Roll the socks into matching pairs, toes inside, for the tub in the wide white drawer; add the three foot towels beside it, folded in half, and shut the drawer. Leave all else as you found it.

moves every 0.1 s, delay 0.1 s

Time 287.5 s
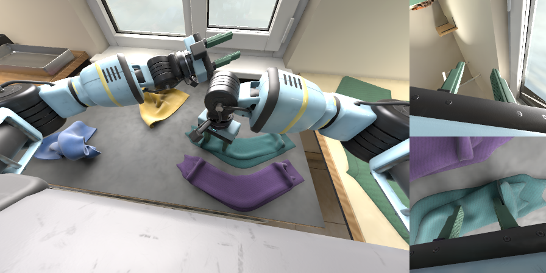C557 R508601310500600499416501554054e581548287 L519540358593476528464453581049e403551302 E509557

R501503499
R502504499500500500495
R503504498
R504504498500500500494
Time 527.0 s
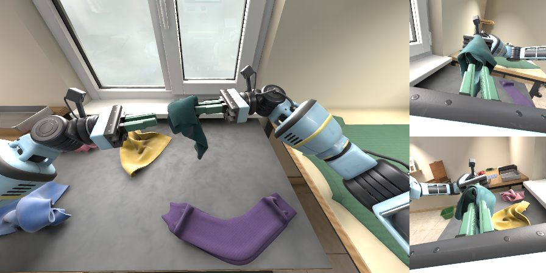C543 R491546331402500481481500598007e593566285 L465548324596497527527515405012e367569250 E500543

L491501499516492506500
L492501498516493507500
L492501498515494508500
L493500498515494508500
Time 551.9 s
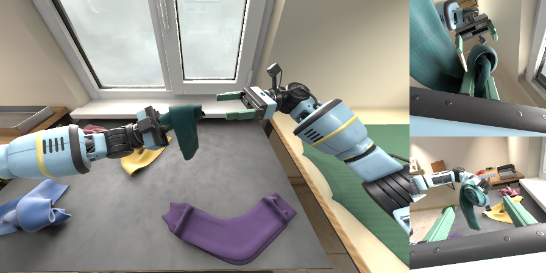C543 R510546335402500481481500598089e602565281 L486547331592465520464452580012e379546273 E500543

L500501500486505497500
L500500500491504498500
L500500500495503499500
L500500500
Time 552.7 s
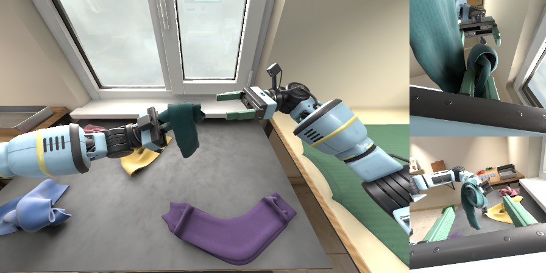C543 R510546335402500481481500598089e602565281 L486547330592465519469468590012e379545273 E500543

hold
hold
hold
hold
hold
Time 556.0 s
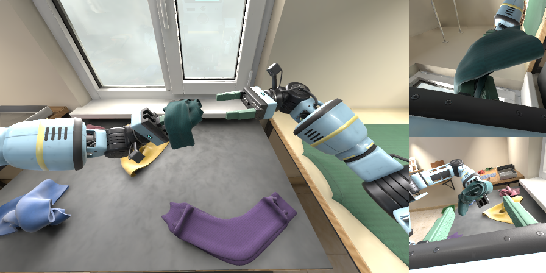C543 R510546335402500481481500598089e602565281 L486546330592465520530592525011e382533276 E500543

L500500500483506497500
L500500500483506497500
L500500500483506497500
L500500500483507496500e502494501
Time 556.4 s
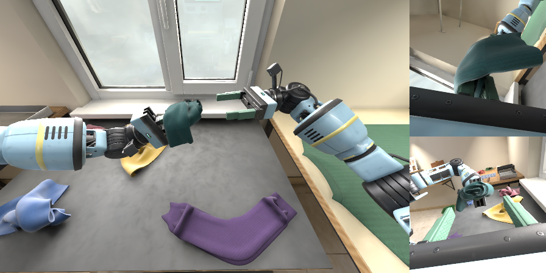C543 R510546335402500481481500598089e602565281 L486547330592465520535594502011e382532276 E500543

L500500500483507496500
L500500500483506497500
L500500500483506497500e498506499
L500499500483506496500
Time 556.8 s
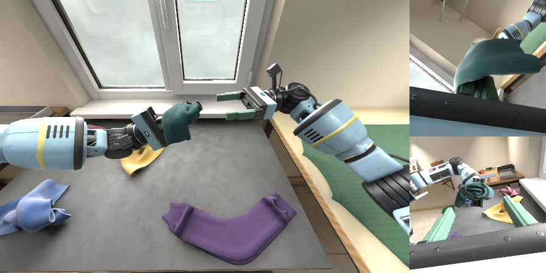C543 R510546335402500481481500598089e602565281 L486547330592465520539589475011e383531277 E500543

L500500500483506496500
L500500500483507497500
L500500500483507497500
L500500500483506496500
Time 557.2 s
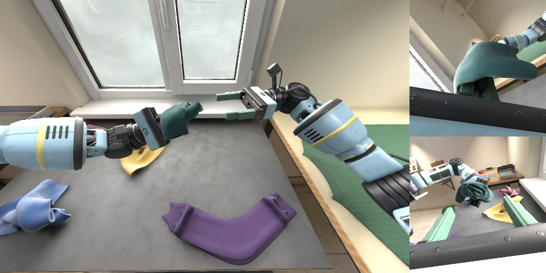C543 R510546335402500481481500598089e602565281 L486547330592465519540575447011e383531277 E500543

L500500500483506496500
L500500500486505497500e502495501
L500500500490504498500
hold
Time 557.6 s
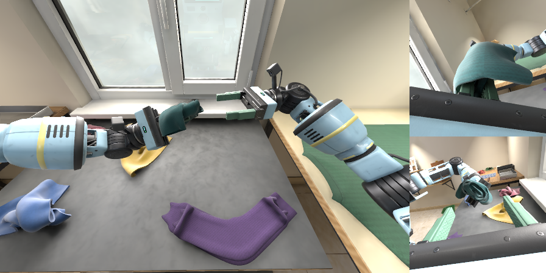C543 R510546335402500481481500598089e602565281 L486547330591465520538561431011e383530277 E500543

L500500500498501500500
L500500500499500500500
L500500500
hold
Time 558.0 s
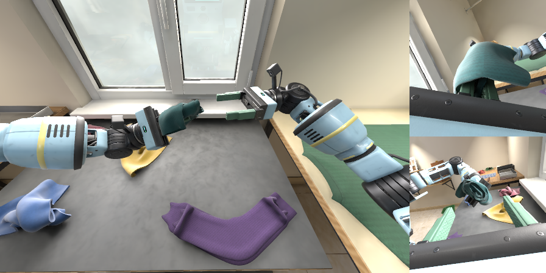C543 R510546335402500481481500598089e602565281 L486547330592465520538559429011e384530277 E500543

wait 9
L500501500501498501500
L499502499503495503500
L498503499505492505500
R500500500 L498504499508489506500
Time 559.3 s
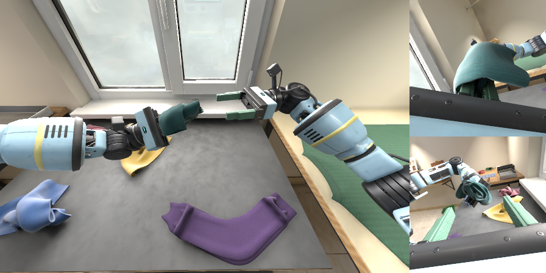C543 R510546335402500481481500598089e602565281 L486547330592467524540563433011e381530275 E500543

L498504498509489508500
L498504497509489510500
L497503498511490510500e492497492
L497504500512492510500
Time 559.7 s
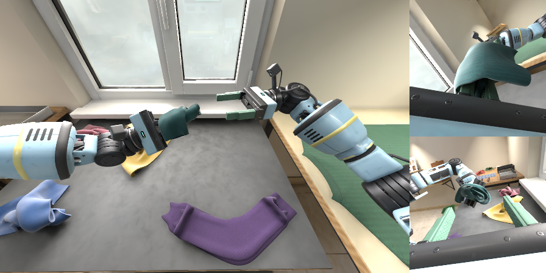C543 R510546335402500481481500598089e602565281 L485549329591474534541575448011e378531272 E500543

L498503501512494511500
L498501501512494511500
L498502501513494511500
L498503501513495511500
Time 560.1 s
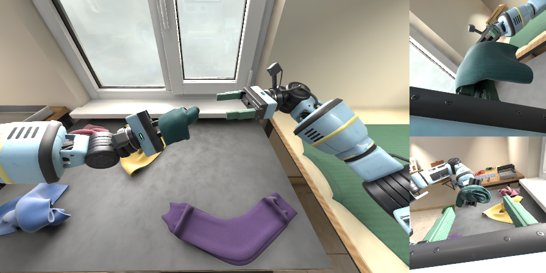C543 R510546335402500481481500598089e602565281 L484550329590483540531590469011e375530269 E500543

L498503502513496511500
L498502502514497511500
L499502502514497511500e500495499
L499502502514497511500
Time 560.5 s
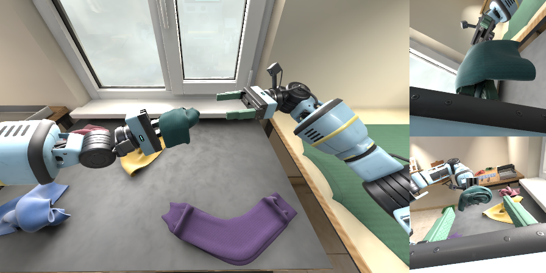C543 R510546335402500481481500598089e602565281 L483551330590490543516598490011e374529268 E500543

L499503502514498511500
L499503502514498511500
L500502502514498511500
L500503502514499511500
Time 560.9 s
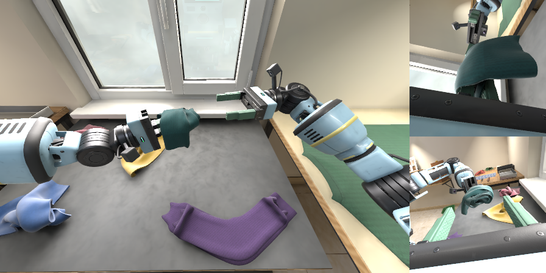C543 R510546335402500481481500598089e602565281 L483553331589495544502600508011e374529268 E500543

L500504503514500511500e502495502
L501503503514500511500e502494501
L501503502514500511500
L501503502515500511500
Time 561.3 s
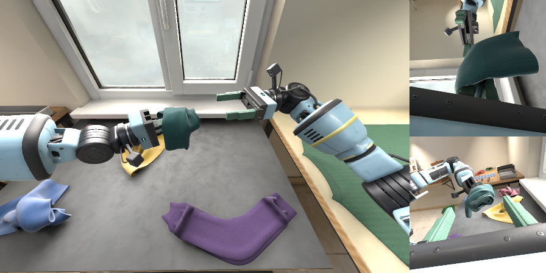C543 R510546335402500481481500598089e602565281 L483554332589500545485595528011e374527268 E500543

L501504502515500511500
L501504503514500511500e503496501
L501503503514501510500e503493502
L501503502515501510500
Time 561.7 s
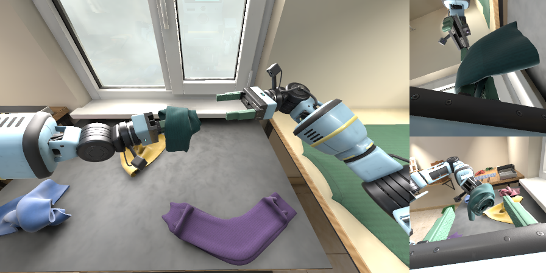C543 R510546335402500481481500598089e602565281 L484556333589506545469581550011e375526269 E500543

L501503502515501510500
L501503502515502510500
L502503502515502510500
L501502502515502510500
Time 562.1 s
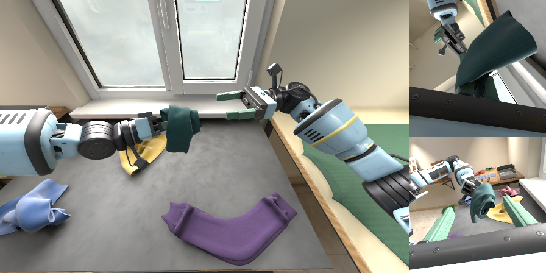C543 R510546335402500481481500598089e602565281 L484557334589509545461565565011e376526269 E500543

L501502501515502510500e503497502
L501502501515502509500
L501502501515502509500
L500502501515502509500
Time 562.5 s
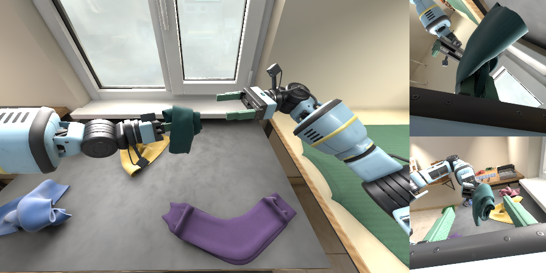C543 R510546335402500481481500598089e601566281 L485558335589512545454540580011e376526270 E500543

L500501501512501507500e501498500
L500500501508501504500
L500500500504501502500
hold
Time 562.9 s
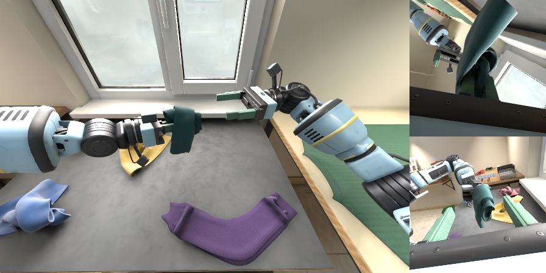C543 R510546335402501481481500598089e602565281 L485558335588513545453524585011e377524270 E500543

hold
L500500500
hold
hold
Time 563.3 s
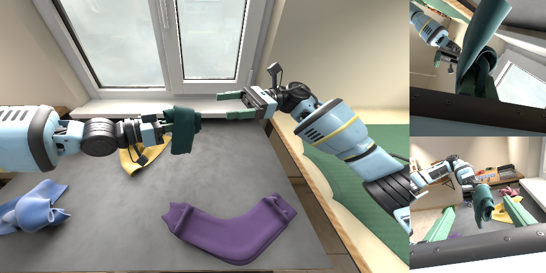C543 R510545335402500481481500598089e602565281 L485558335588513545453523585011e377524270 E500543

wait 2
L500501500498499500500
L499502500494498499500
L499503500489497498500
L499504500485497496500
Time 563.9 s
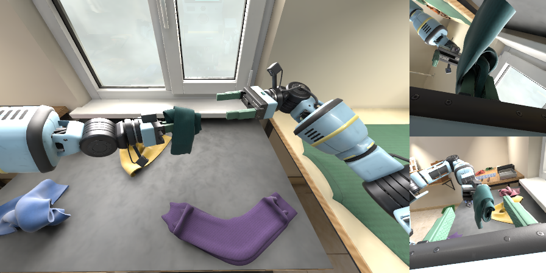C543 R510545335402500481481500598089e602565281 L485559335588515546452529583011e377525270 E500543

L499505501484496496500e499498499
L498505501484496495500e502497501
L499504500483496495500e499499499
L499504501483496495500e500502500
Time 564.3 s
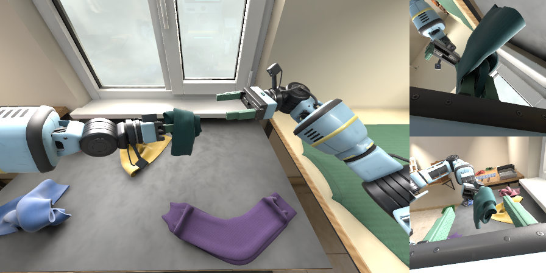C543 R510546335402500481481500598089e602566281 L484561335587520546451552570011e377525270 E500543

L499505501484496494500e499503500
L500503501484495493500e501503501
L501503501483495493500
L501504500484496493500
